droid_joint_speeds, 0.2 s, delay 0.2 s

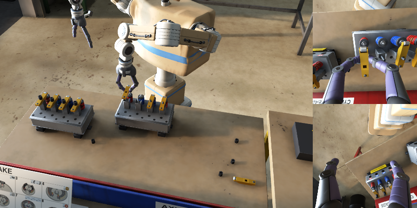R joints 143 43 -116 119 -83 37 69, 325 -307 298, 0 0 -100, 0 100 0, 126, tips 0 -74 146, 0 74 147. L joints 120 2 -108 100 -69 25 130, 350 69 197, 1 0 -100, -53 85 0, 13, tips 0 14 145, 0 -16 146. Torso joints 506. Base. Camera 1050 946 1142, -52 -51 -68, -70 71 1

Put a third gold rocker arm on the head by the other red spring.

[0.00, 0.00, 0.00, 0.00, 0.00, 0.00, 0.00, 0.00, 0.000, 0.000, 0.000, 0.000, 0.000, 0.000, -0.07, -0.01, -0.03, 0.01, 0.02, -0.08, 0.02, 1.00, 0.000, 0.000, 0.000, 0.000, 0.000, 0.000, 0.000, 0.000, 0.000, 0.00]
